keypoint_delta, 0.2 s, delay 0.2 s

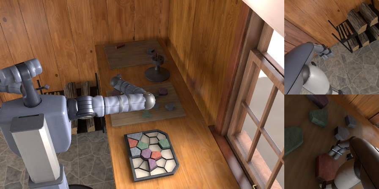R -58 1289 1437, 0 100 0, 100 0 7, 58, tips 15 9 125, 23 83 126, 6 81 126, -10 40 66, -22 40 59. L -651 1198 1343, 0 100 0, 32 0 -95, 85, tips 15 3 125, 24 -97 125, 6 -97 126, -10 -40 66, -21 -39 59. Base. Camera 2143, 0 64 76, 100 0 0

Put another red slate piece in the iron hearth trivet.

R500503500508501501493501500t500501500i500493500m500497499r500500499l500500500 L500500500501500495498500504t500500500i500500500m500500500r500500500l501500499 B500500500
